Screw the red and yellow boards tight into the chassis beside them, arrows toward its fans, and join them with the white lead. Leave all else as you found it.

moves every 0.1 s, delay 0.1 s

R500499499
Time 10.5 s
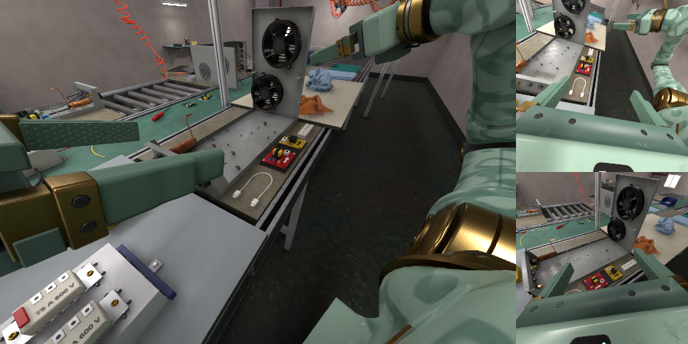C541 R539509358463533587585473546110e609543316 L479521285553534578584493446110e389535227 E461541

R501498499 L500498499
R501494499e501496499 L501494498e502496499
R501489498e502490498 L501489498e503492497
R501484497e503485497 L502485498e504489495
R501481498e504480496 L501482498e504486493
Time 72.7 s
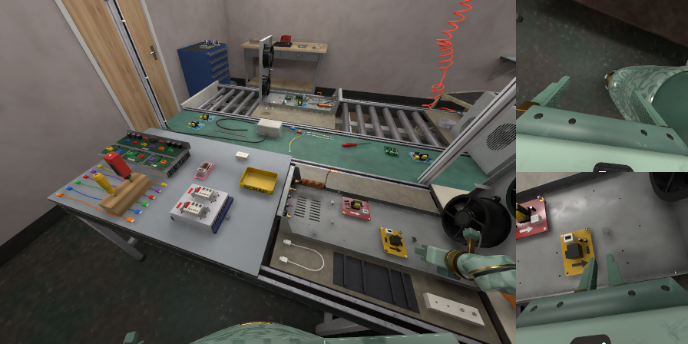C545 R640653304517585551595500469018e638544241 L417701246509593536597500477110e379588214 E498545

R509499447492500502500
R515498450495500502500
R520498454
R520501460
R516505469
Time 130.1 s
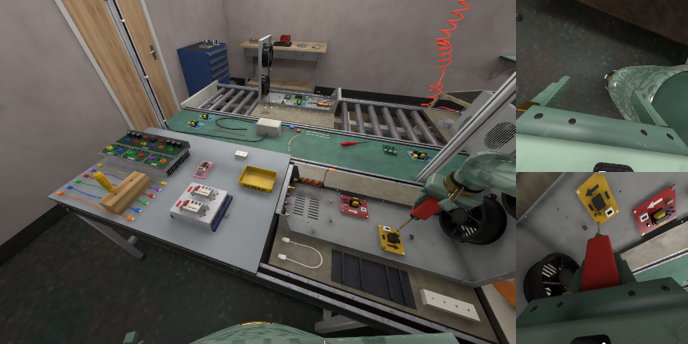C545 R641621333514597518421500561042e635551253 L417701246509593536597500477110e379588214 E498545

R482477487500487500500
R471490480500478500500
R465496476500474500500
R464499475500474500500
R467507477499478501500
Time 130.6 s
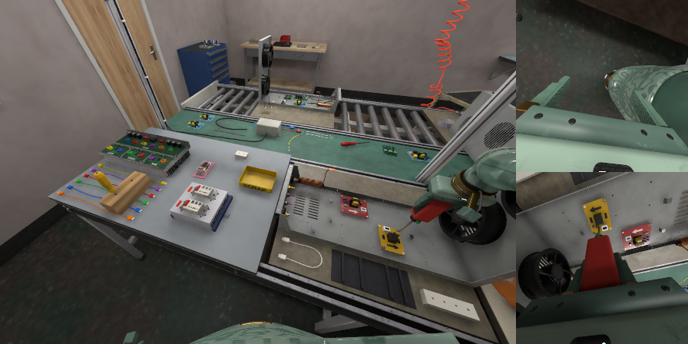C545 R628613324508597522405501532042e637542244 L417701246509593536597500477110e379588214 E498545

R472513480499484501500
R481513487500491500500
R491509493500497500500
hold
hold
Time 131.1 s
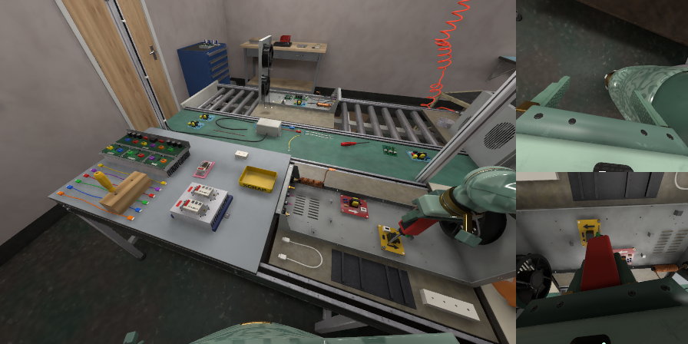C545 R618619317503597523401500513042e638539241 L417701246509593536597500477110e380588214 E498545

R500499500
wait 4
R500503499
R499507498
R499508499
R500507499
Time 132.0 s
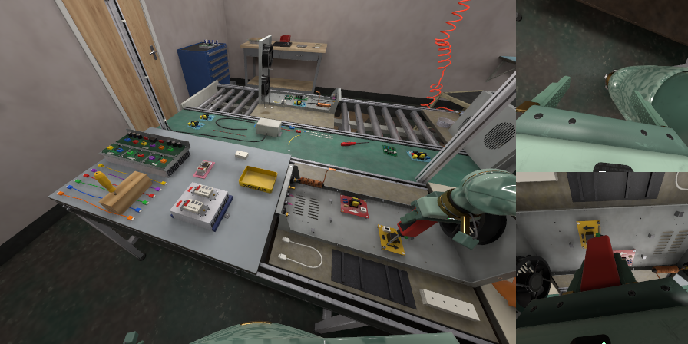C545 R618621317503597523401500513042e638539241 L417702246509593536597500477110e380588214 E498545

R500507499
R499507500
R500507500
R500506500
hold
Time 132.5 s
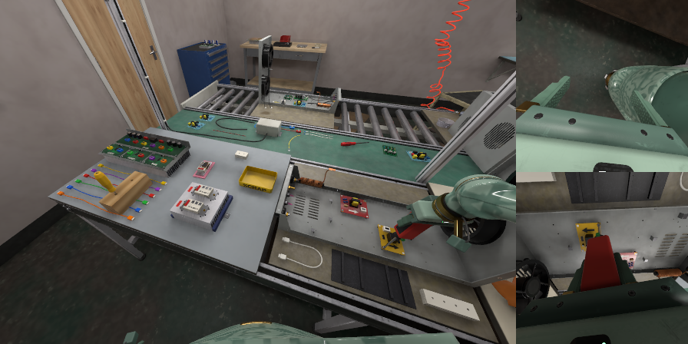C545 R618624317503597522401500513042e638541242 L417702247509593536597500477110e380588214 E498545

R501506500
hold
R500507500
hold
hold
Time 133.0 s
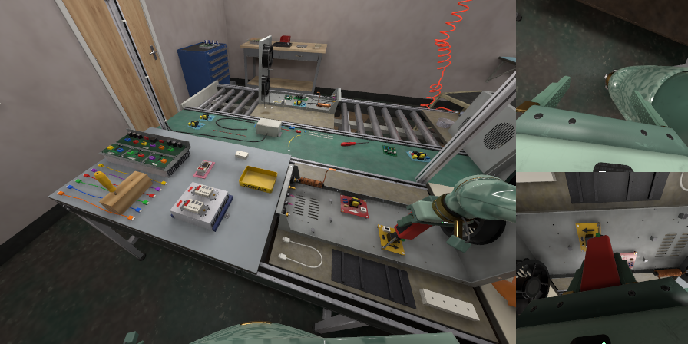C545 R618625317503597522401500513042e638541243 L417702247509593536597500477110e380588215 E498545

hold
R501507500
hold
hold
hold
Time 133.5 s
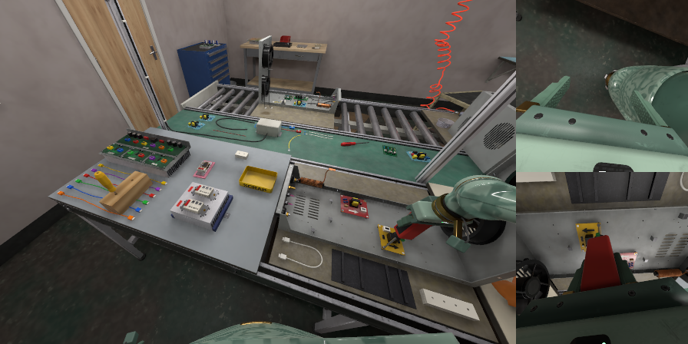C545 R618625317503597523401501513042e638541243 L417702247509593536597500477110e380588215 E498545

hold
R500507500
hold
hold
hold
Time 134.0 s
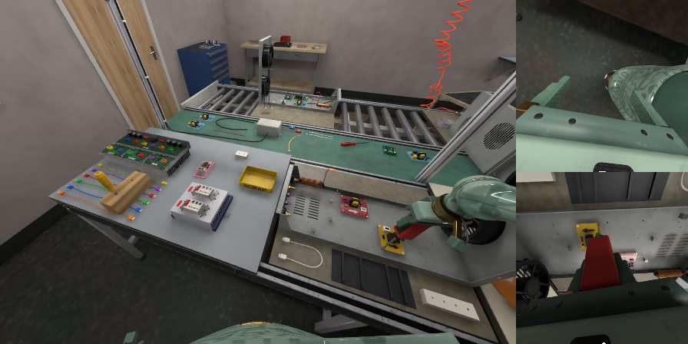C545 R618625317504597523401501513042e638542243 L417702247509593536597500477110e380588215 E498545

R501507500
hold
hold
hold
hold
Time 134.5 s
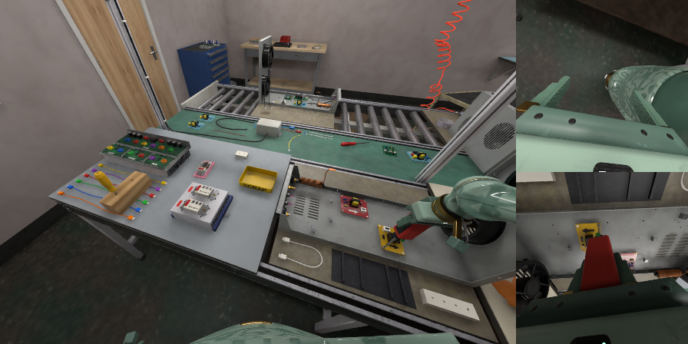C545 R618625317503597523401500513042e638542243 L417702247509593536597500477110e380588215 E498545

R500507500
hold
hold
hold
hold
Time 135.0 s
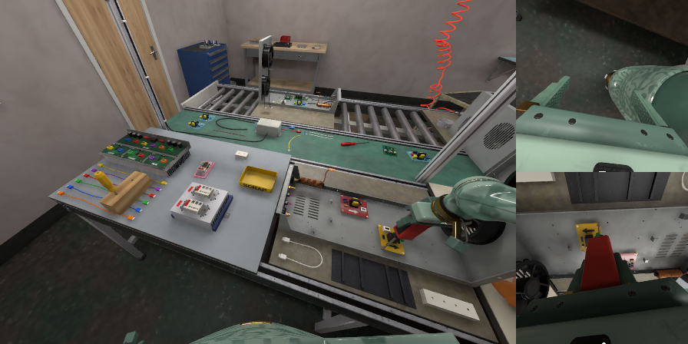C545 R618626317504597523401501513042e638542243 L417702247509593536597500477110e380588215 E498545

hold
hold
hold
hold
hold
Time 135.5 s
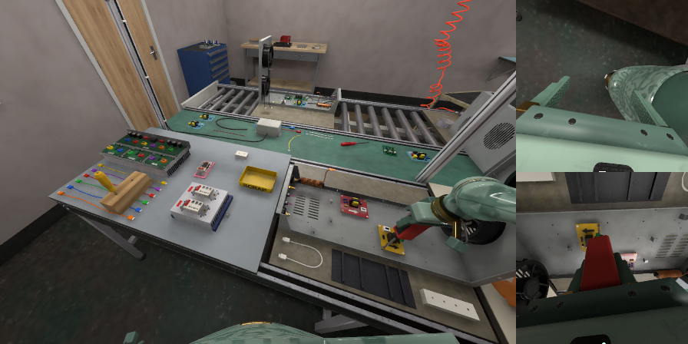C545 R618626317503597523401501512042e638542243 L417702247509593536597500477110e380588215 E498545

hold
hold
hold
hold
hold
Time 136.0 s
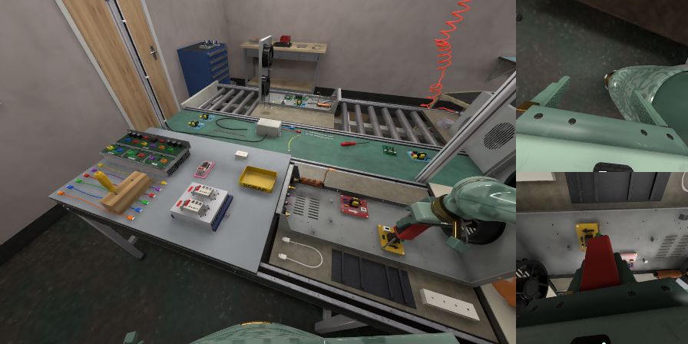C545 R618626317503597523401501512042e638542243 L417702247509593536597500477110e380588215 E498545

hold
hold
R501506500
R501506500500503501500
hold
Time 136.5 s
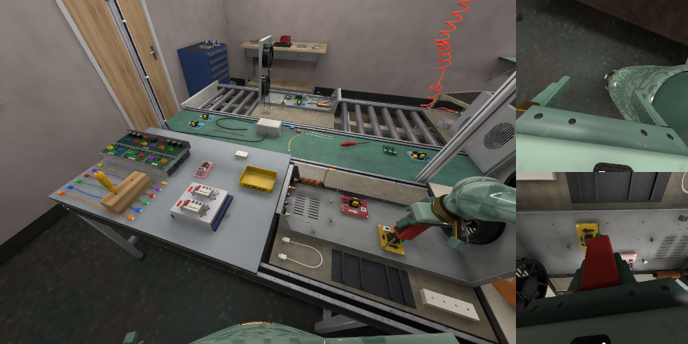C545 R618626317503597523401501510042e638542243 L417702247509593536597500477110e380588215 E498545

hold
hold
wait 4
R500504500500499500500
R500500500500497500500
R500491500500497500500
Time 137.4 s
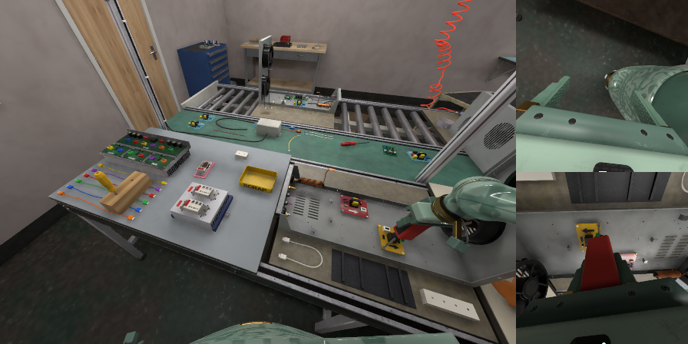C545 R618626317503597523401501511042e638542243 L417702247509593536597500477110e380588215 E498545

R500480500500497500500
R497468501500498500500
R491464502500497500500
R477467509500493500500
R461474515500488500500
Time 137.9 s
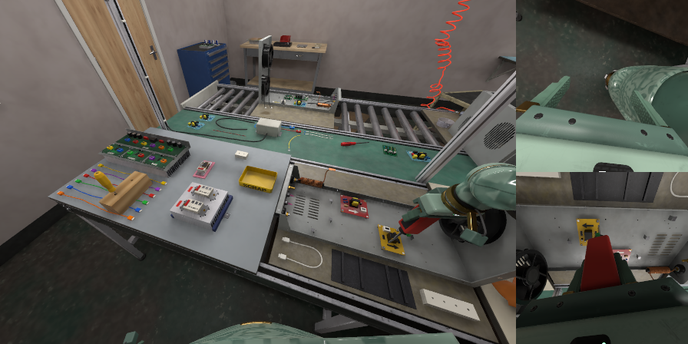C545 R616614317502597523400500505042e638538240 L417701246509593536597500477110e380588214 E498545

R452479518500486500500
R450480519500485500500e493524533
R450481519500485500500
R450481519500485500500
R450482518500485501500
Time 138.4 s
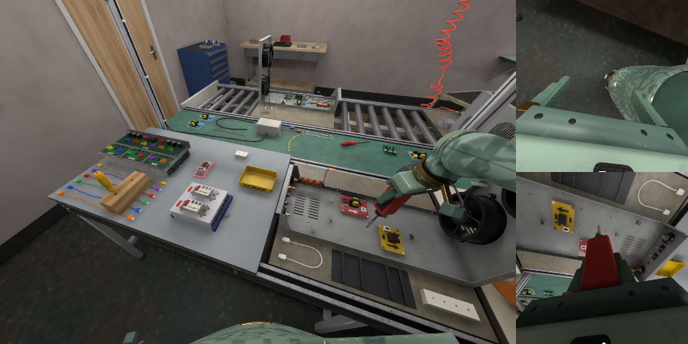C545 R592602327496598522402501480042e635549255 L417701246509593536597500477110e379588214 E498545

R449481519501484501500
R450481519501484500500
R450482518500485500500
R449482518500485500500
R449481518500485500500
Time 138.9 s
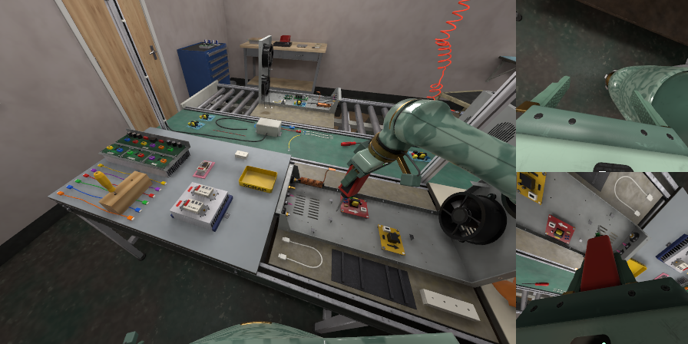C545 R565593337490598520412500453042e622556278 L417701246509593536597500477110e379588214 E498545

R450481518501485501500
R450481518501485501500
R450481518500485500500
R450481518500485500500
R451481518501485501500e454494525
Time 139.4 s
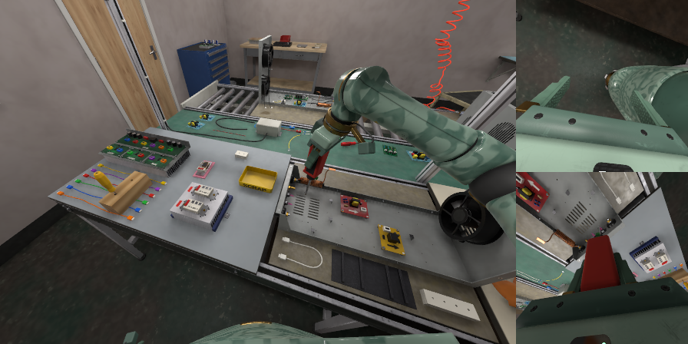C545 R537583347485598516428500430042e602553299 L417701246509593536597500477110e379588214 E498545

R454482516501486501500
R464486512501489501500
R477491508500493500500
R490495504
hold
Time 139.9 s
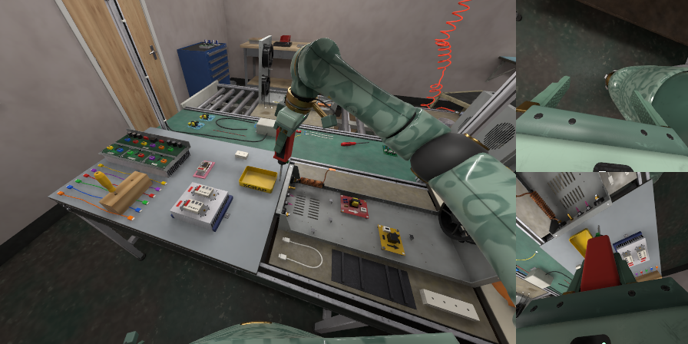C545 R516576355482598512446500416042e581549309 L417702246509593536597500477110e380588214 E498545

R501499500501500501500
hold
hold
hold
B501503501
B504510503
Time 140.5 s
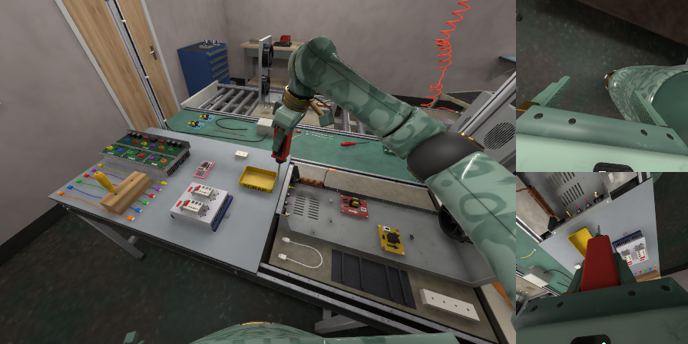C545 R515576355481597512446500416042e580549309 L417702246509593536597500477110e380588214 E498545

B508518505
B511526507
B513533509
B515539511
B518545513
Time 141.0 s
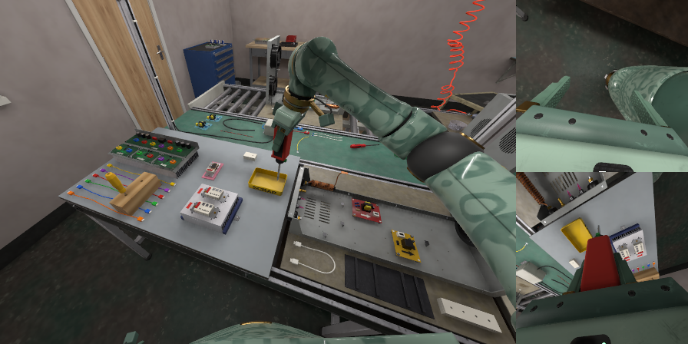C545 R515576355481597512446500416042e580549309 L417702246509593536597500477110e380588214 E498545

B520550515
B522555516
B524559517
B525563518
B526565519
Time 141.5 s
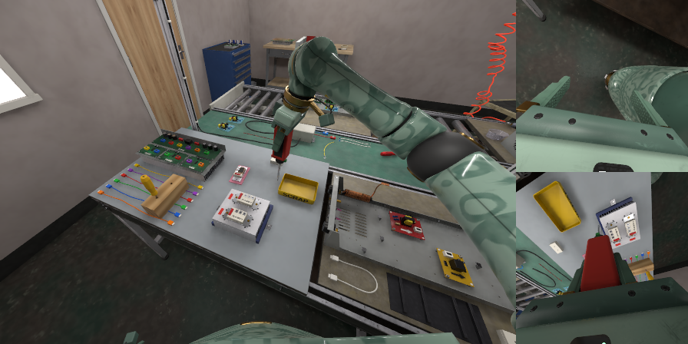C545 R515576355481597512446500416042e576549311 L417702246509593536597500477110e376588215 E498545

B526566519
B526567519
B526567519
B526564519
B525562518
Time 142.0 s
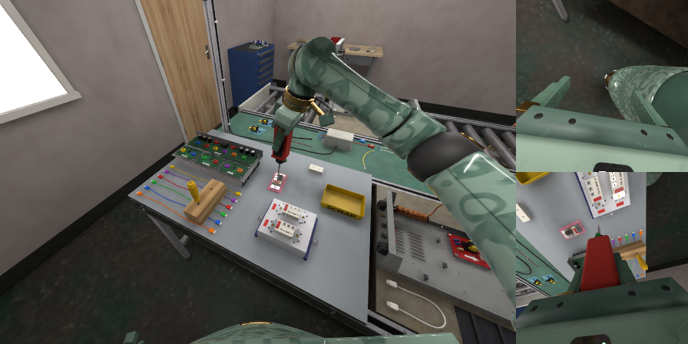C545 R516576355481597512446500416042e580549309 L417702246509593536597500477110e380588214 E498545

B524559517
B522556516
B520551515
B518546513
B516540511
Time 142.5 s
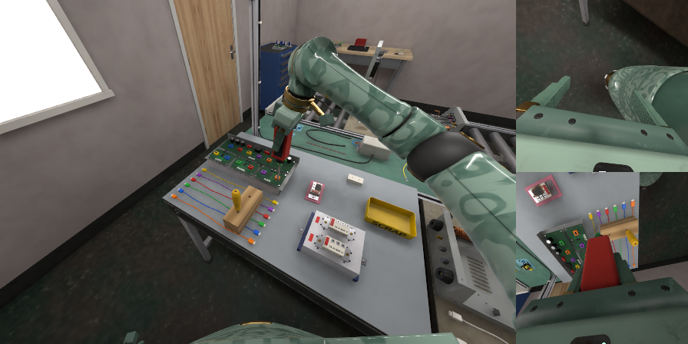C545 R516576355481597512446500416042e581549309 L417702246509593536597500477110e380588214 E498545

B514533509
B511527508
B508519506
B505512503
hold
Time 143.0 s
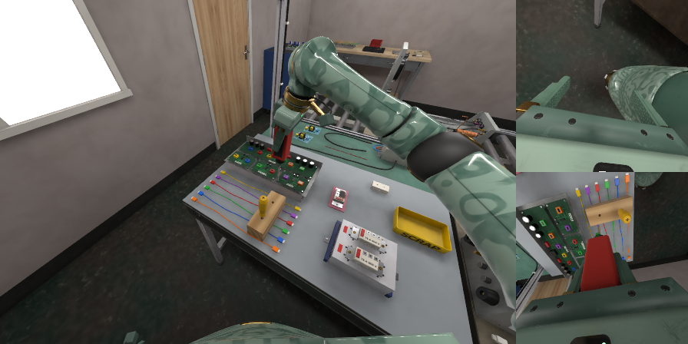C545 R516576355481597512446500416042e581549309 L417702246509593536597500477110e380588214 E498545

hold
hold
hold
hold
R498513500
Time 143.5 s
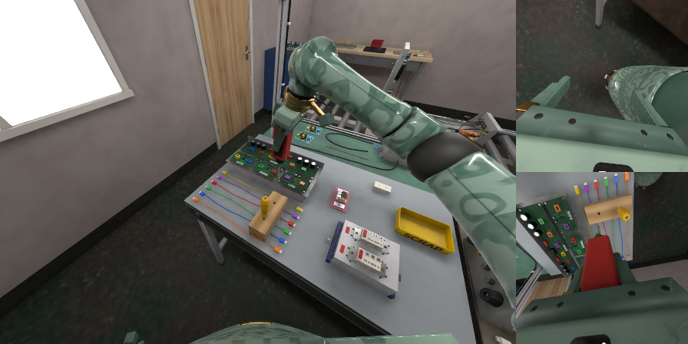C545 R515576355481597512446500416042e580549309 L417702246509593536597500477110e380588214 E498545

R498528499
R497540499
R495543499500499500500
R495542499
R496536499
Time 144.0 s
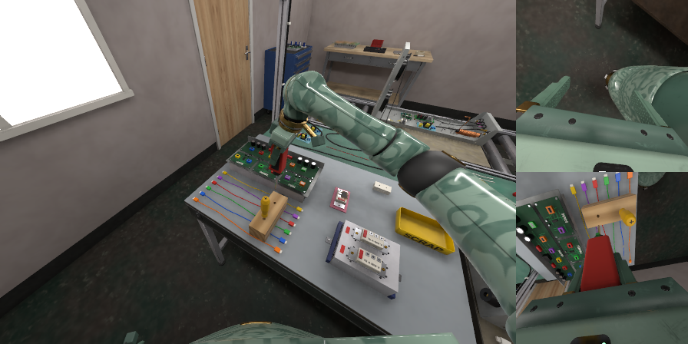C545 R514592355481597512447500415042e580559307 L417702246509593536597500477110e380588214 E498545

R498525499
R499513500
R500504500
hold
hold
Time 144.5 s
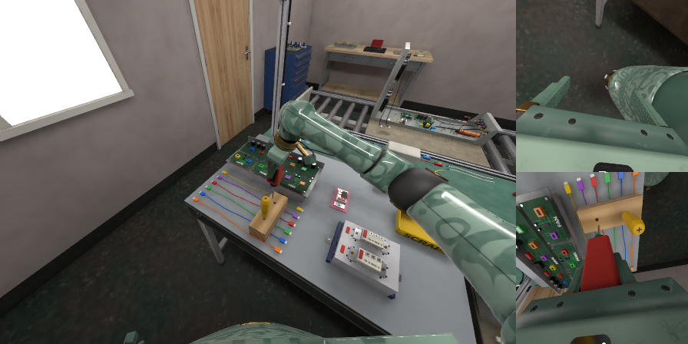C545 R513604355481597512447500415042e578567305 L417702246509593536597500477110e380588214 E498545

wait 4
R503503498
R506508498e504509495
R507510498
R505509498
R502508499
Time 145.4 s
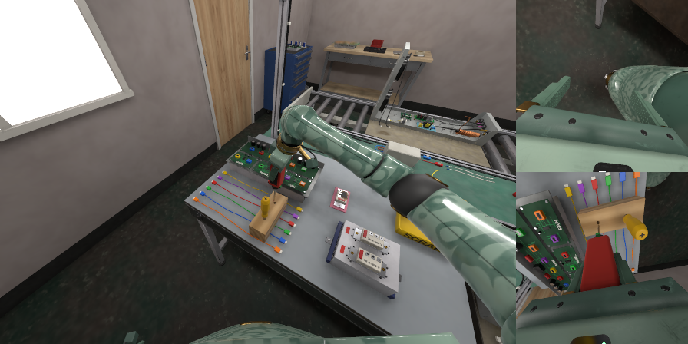C545 R515608355481597512447500415042e580570303 L417702246509593536597500477110e380588214 E498545

R500508500
R500507500
R500507499
R500509499
R500513499
